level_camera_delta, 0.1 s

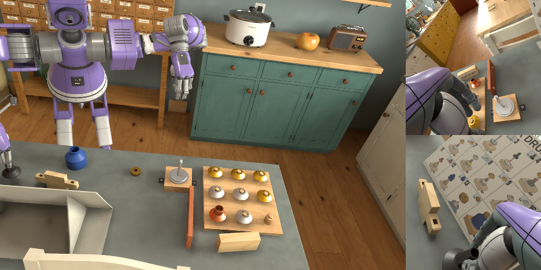R -527 788 732, 0 100 0, 55 0 -83, 6, tips 15 32 124, 16 62 125, 7 44 68, -10 40 59. L -7 582 948, 0 100 0, -41 0 91, 28, tips 15 -25 125, 24 -68 125, 6 -68 126, -10 -40 66. Base. Camera 888, 9 62 78, 99 -14 0

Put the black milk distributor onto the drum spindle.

R500457500500500500494t501513496i502488496m500500498r500501498 L500499500500500500499t500500500i500501500r500500500
